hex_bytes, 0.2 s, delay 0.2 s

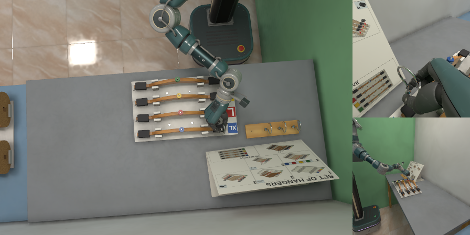R 172 1222 119, 31 82 -48, -83 -1 -55, 1, tips 16 34 124, 17 56 125, 7 45 63, -10 42 56, -22 42 51. Base. Camera 2119, 0 99 13, 100 1 0

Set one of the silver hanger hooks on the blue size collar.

7679CB6C27EC7FB822FFC800800800800800800800800800800800800800800800800800800
